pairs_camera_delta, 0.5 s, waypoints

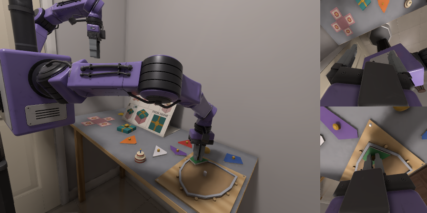R 167 222 652, -8 97 24, 100 7 6, 12. L -309 -245 703, -8 97 24, 26 26 -93, 94. Base. Camera 399, 8 -97 -24

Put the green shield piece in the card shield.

R: position x=-1 y=+7 z=+2 rotation rx=+0.0 ry=+0.0 rz=+0.0 grip=-12 | L: position x=+0 y=+0 z=+0 | base forward=+0 left=+0 turn_left=+0.0
